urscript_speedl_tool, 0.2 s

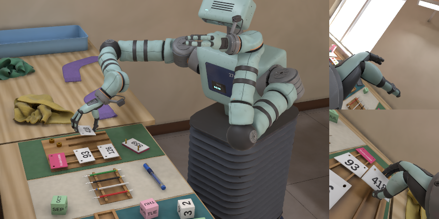R -255 805 1473, -13 98 -15, -91 -18 -37, 51, tips 13 7 104, 18 71 105, 3 71 105. L 93 418 1348, -98 1 22, 21 20 96, 81, tips 13 10 103, 18 -89 104, 3 -89 105. Base. Camera 868, 2 44 90, 100 -4 0

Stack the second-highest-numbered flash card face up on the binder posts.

speedl(in_tool([0.081, -0.160, -0.025, -0.36, 0.18, -0.42]), a=5) # right
rq_move(139) # right
set_thumb([0.000, 0.000, 0.000]) # right
set_index([0.000, 0.000, 0.000]) # right
set_middle([0.000, 0.000, 0.000]) # right
speedl(in_tool([0.000, 0.000, 0.000, 0.00, 0.00, 0.00]), a=5) # left
rq_move(0) # left
set_thumb([0.000, 0.000, 0.000]) # left
set_index([0.000, 0.000, 0.000]) # left
set_middle([0.000, 0.000, 0.000]) # left
set_base([0.000, 0.000, 0.00])
